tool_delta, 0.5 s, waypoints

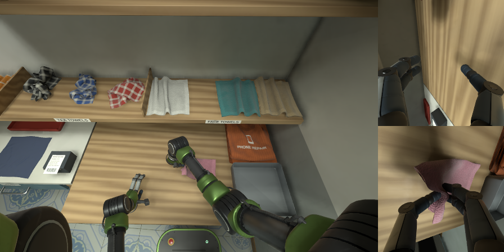R -24 914 386, 39 92 10, 90 -40 19, 0, tips 0 -7 142, 12 10 146, -12 10 146. L -240 876 265, 12 58 80, -9 81 -58, 78, tips 0 49 145, 12 -47 146, -12 -47 146. Base. Head 0 54. Camera 1013, 0 81 58, 100 0 0

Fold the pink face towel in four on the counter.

R496521483491507487500t500526484i500474486m500473484 L500500500500500500501t500500500i500500500m500499500 B500500500 E500500
